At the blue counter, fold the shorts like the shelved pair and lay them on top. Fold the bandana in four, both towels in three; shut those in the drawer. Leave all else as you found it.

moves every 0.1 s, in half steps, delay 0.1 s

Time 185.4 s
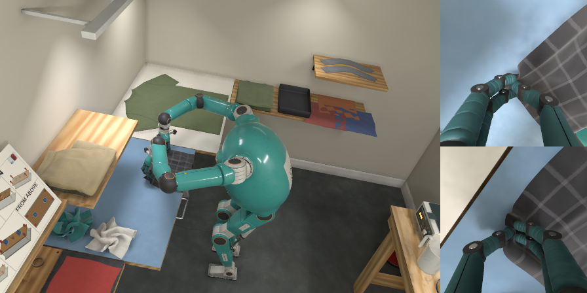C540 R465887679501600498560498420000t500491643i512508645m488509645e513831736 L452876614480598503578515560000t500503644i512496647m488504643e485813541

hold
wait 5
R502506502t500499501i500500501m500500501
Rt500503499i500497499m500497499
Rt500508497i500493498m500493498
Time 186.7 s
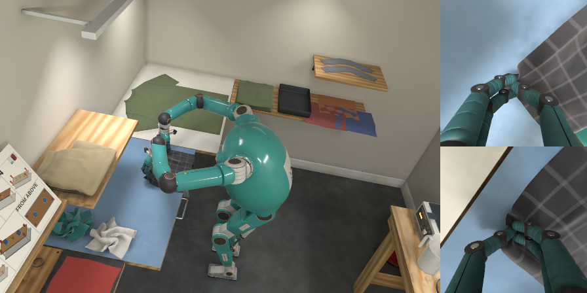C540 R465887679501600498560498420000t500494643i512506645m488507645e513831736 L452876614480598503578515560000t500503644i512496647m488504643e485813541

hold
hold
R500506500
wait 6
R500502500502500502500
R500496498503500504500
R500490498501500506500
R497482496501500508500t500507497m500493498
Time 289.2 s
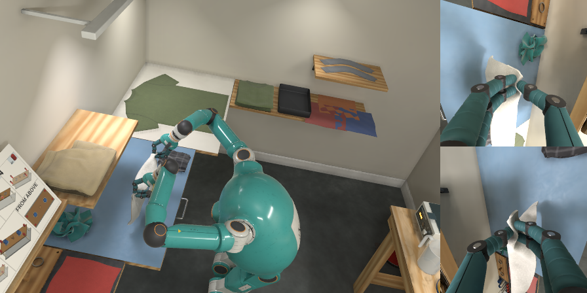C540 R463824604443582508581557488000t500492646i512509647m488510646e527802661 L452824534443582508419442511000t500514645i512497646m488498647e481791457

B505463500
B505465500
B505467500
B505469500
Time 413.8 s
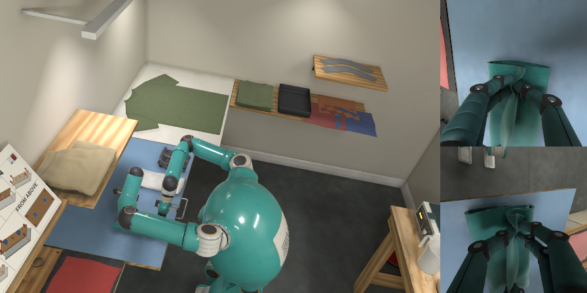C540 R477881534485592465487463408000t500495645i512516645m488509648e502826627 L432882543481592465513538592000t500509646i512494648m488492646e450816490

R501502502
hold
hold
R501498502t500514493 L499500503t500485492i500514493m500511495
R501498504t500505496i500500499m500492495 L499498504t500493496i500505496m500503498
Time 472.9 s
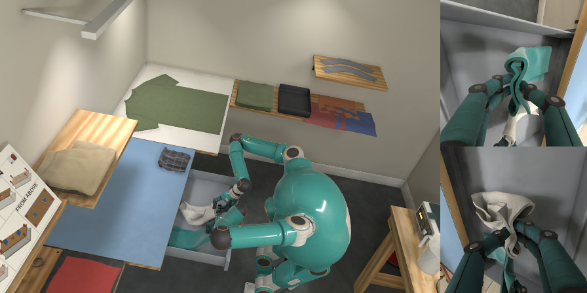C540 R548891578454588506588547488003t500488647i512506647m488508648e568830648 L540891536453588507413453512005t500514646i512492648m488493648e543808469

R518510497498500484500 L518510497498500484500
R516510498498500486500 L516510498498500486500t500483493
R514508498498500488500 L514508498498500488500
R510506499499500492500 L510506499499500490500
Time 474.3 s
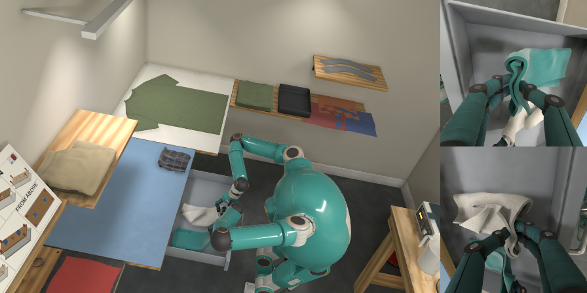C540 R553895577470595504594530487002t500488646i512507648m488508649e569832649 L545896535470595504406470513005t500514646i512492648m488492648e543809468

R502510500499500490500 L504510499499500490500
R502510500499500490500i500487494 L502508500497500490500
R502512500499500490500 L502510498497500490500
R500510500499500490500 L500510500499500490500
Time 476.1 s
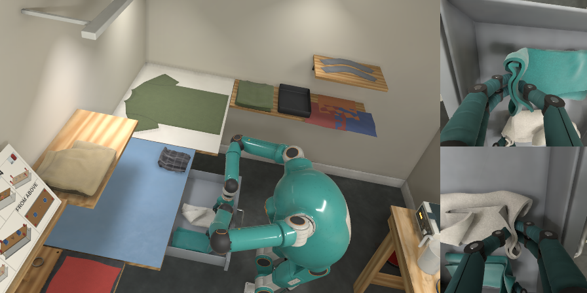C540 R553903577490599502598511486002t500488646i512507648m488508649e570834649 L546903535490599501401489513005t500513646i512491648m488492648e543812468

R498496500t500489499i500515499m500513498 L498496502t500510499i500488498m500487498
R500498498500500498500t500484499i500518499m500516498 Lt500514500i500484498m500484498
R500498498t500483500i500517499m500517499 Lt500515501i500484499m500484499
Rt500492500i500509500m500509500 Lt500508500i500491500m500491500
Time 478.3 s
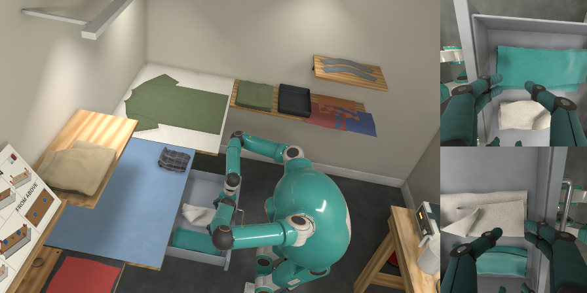C540 R556892577493600501599507486037t500473645i512526646m488526647e570828650 L548892535493600500401493514037t500527645i512474646m488474646e544804467

R506480499500500502500 L504480499500500502500
R504480499501500504500 L504480499501500506500
R504480499501500506500e496478501 L504480499501500508500
R502480500501500508500e496480499 L502480500501500506500
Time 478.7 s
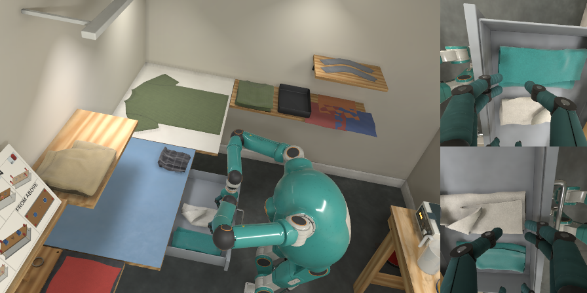C540 R557887577491600501599509486037t500473645i512526646m488526647e569826650 L549888534491600501401491514037t500527645i512474646m488474646e545802466

R502480500501500508500 L502480500501500506500
R502478500501500508500 L502480500501500508500
R502480500501500508500 L502480500501500508500
R502480500501500506500 L502478500501500508500e504482501
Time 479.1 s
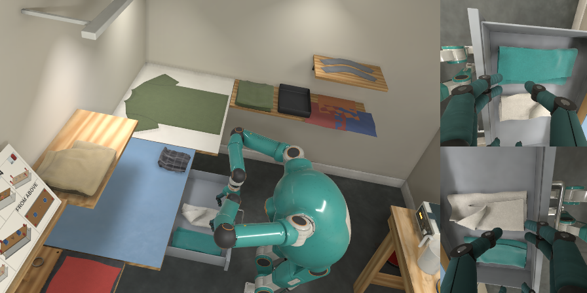C540 R557883577485599502598515486037t500473645i512526646m488526647e569822650 L550883534486599502402485514037t500527645i512474646m488474646e545799465

R502480500501500506500 L502480500501500506500e504482501
R500484500501500506500 L502484500501500506500e504484497
R500490500501500504500 L500490500
L500494500
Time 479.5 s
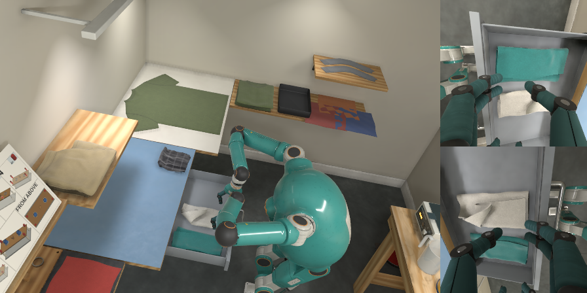C540 R557878577480598502597521486037t500473645i512526646m488526647e569818650 L550878534480598503403480514037t500527645i512474646m488474646e547795465

L502502500500500500500
R500498500
hold
hold
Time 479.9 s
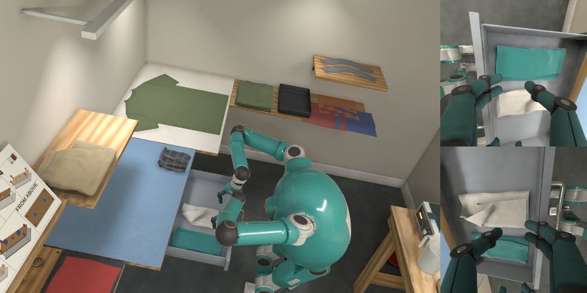C540 R558878577480598502597521486037t500473645i512526646m488526647e569818650 L550878534480598503403479513037t500527645i512474646m488474646e546795465

hold
R494502503500506500500t500501500i500499500m500499500
R489506506498514500500t500505499i500496499m500495499
R483508507496524501500t500501500i500499500m500498500
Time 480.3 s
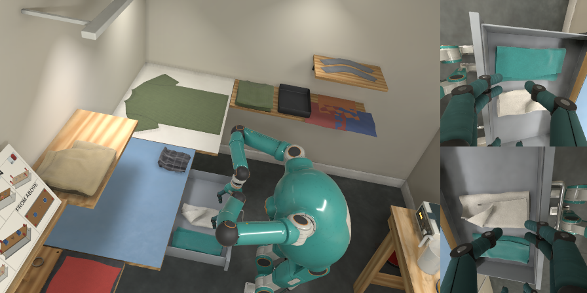C540 R557878577480598503596520481034t500474645i512525646m488525646e569819650 L550878534480598503403479513037t500527645i512474646m488474646e546795465

R477510509494530499500t500506499i500495499m500495499
R475512512494532499500t500501500i500500501m500499500
R475512512494532501500t500505499i500497499m500496499
R475510510494532501500t500498501i500501501m500502501
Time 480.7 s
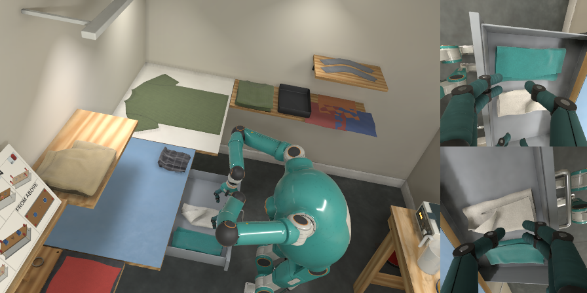C540 R552880579481598503590519461028t500477645i512523646m488522646e570821651 L550878534480598503403479513037t500527645i512474646m488474646e546795465

R475510510494532499500t500497501
R477512509494532499500
R477512511494532501500i500501500
R477512509494532501500
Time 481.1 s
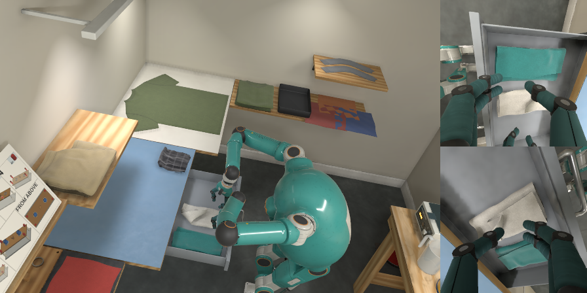C540 R547883582482598503578516440031t500475645i512524647m488523647e571823653 L550878534480598503403479513037t500527645i512474646m488474646e546795465

R477512509494532499500
R475516510494532501500
R473522512494532501500
R473526510494532501500
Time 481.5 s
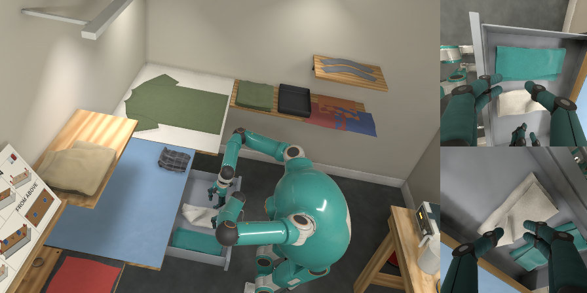C540 R541886584483598503561513422032t500475645i512524647m488524647e572826653 L550878534480598503403479513037t500527645i512474646m488474646e546795465

R473526510494532501500
R473526510494532501500
R473524510494530503500
R479520507496526503500
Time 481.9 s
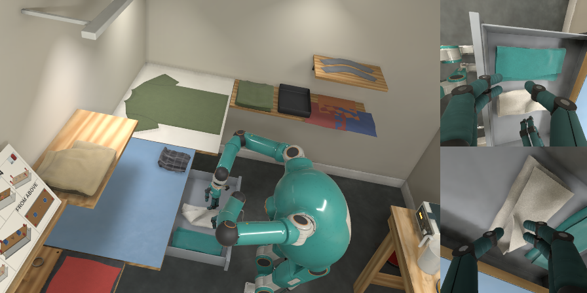C540 R535892586483598503540509409032t500475645i512524647m488524647e573830654 L550878534480598503403479513037t500527645i512474646m488474646e546795465

R486514504496518501500
R492508501498510500500
hold
hold
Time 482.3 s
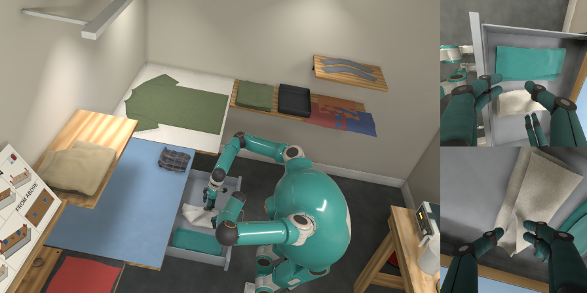C540 R533895587483598503529507405032t500475645i512524647m488524647e573832653 L550878534480598503403479513037t500527645i512474646m488474646e546795465

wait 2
R500504500
R502510498
R501512496
R501510496500500498500
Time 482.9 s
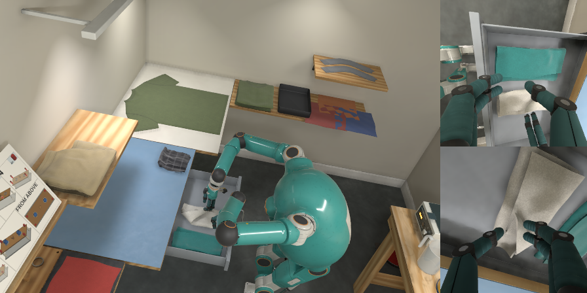C540 R533896587483598503529508405032t500475645i512524647m488524647e573833653 L550878534480598503403479513037t500527645i512474646m488474646e546795465

R502510498
R500512498
R500512498
R500510498
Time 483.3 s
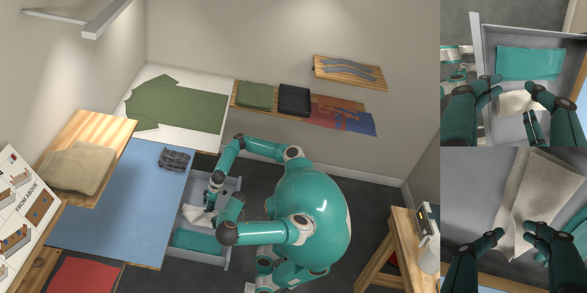C540 R533898586484599503529507405032t500475645i512524647m488524647e573834652 L550878534480598503403479513037t500527645i512474646m488474646e546795465

R502510498500500498500
R502512498
R499512496
R500510498
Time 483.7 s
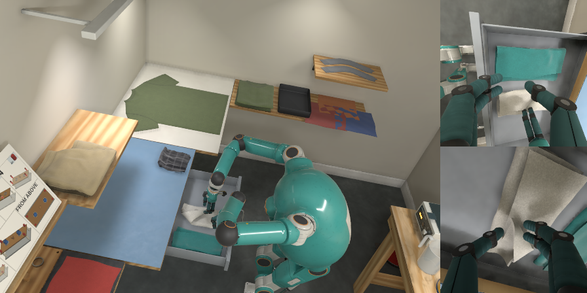C540 R533901586485599502529507405032t500475645i512524647m488524647e573836651 L550878534480598503403479513037t500527645i512474646m488474646e546795465

R502510498
R502512500
R500512500500500498500
R500512498
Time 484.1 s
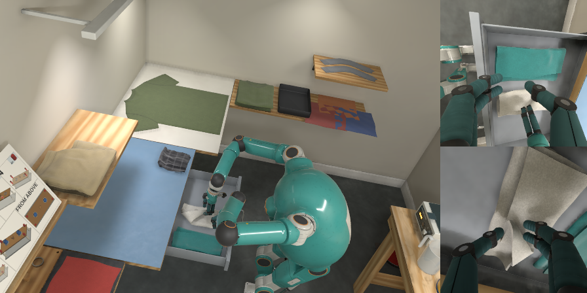C540 R533903585485599502529507405032t500475645i512524647m488524647e573837651 L550878534480598503403479513037t500527645i512474646m488474646e546795465

R500510498
R500510500
R500510500
R500510498498500498500
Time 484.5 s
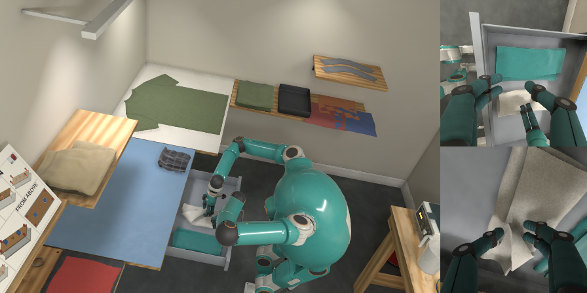C540 R533905585485599502529507405032t500475645i512524647m488524647e573838650 L550878534480598503403479513037t500527645i512474646m488474646e546795465

R500508498
R500504500
hold
hold
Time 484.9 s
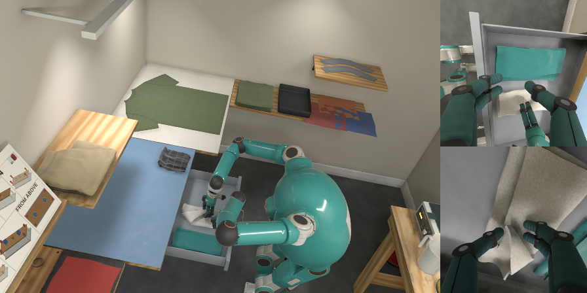C540 R533907585486599501529505404032t500475645i512524647m488524647e573839650 L550878534480598503403479513037t500527645i512474646m488474646e546795465

Rt500505500i500495500m500494500
hold
Rt500505500i500495500m500494500
Rt500505500i500495500m500494500
Rt500505500i500495500m500494500
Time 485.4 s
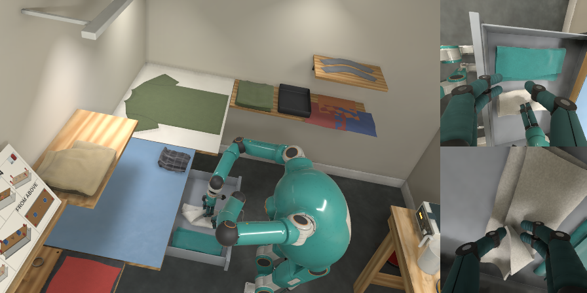C540 R533907585486599501529505404021t500480645i512519647m488518647e573839650 L550878534480598503403479513037t500527645i512474646m488474646e546795465

Rt500505500i500495500m500494500
Rt500505500i500495500m500494500
Rt500505500i500495500m500494499
Rt500505500i500495500m500494499
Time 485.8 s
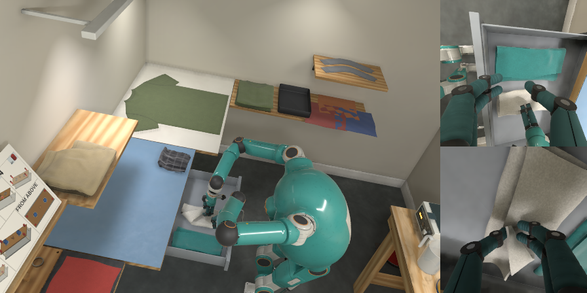C540 R533907585486599501529505404007t500487645i512513647m488510647e573839650 L550878534480598503403479513037t500527645i512474646m488474646e546795465

Rt500505500i500495500m500494500
Rt500505500i500495500m500495500
Rt500505500i500495500m500495500
Rt500506499i500494499m500493499
Rt500502499i500493499
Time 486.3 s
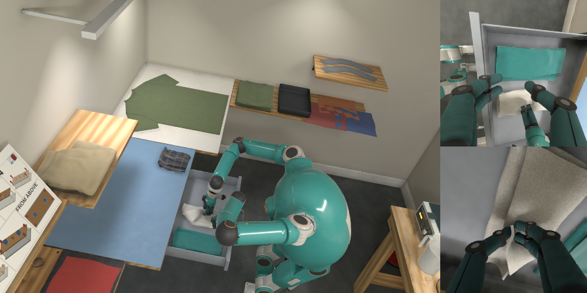C540 R533907585486599501529505404000t500490647i512508648m488507648e573839650 L550878534480598503403479513037t500527645i512474646m488474646e546795465

Ri500493499m500496498
Rt500504498i500495499m500495498
Rt500509497i500496498m500493497
Rt500513495i500493496m500490496
Rt500516493i500491495m500487494
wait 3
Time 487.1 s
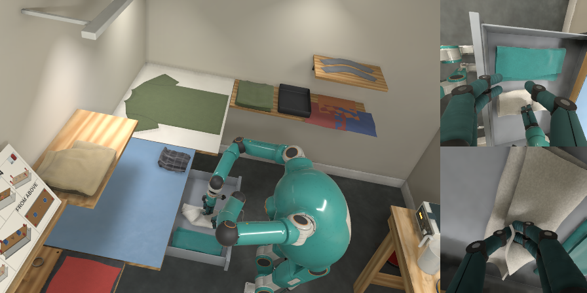C540 R533907585486599501529505404000t500490647i512506647m488505648e573839650 L550878534480598503403479513037t500527645i512474646m488474646e546795465

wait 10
R498496500502498502500
R494492503503496504500
R492488503501494506500
R488486504501494508500
R487484506503494508500
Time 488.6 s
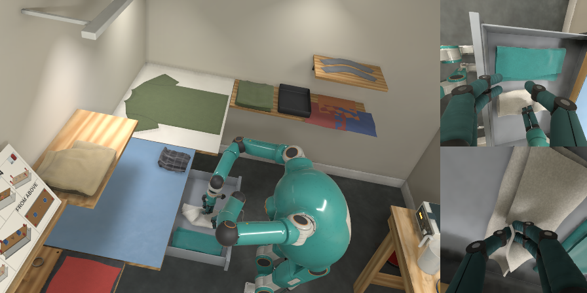C540 R532905585484599502532507405000t500490647i512506647m488505648e573838651 L550878534480598503403479513037t500527645i512474646m488474646e546795465

R489482506503494508500
R488484504503494508500
R486486504503494508500
R485488506503492510500
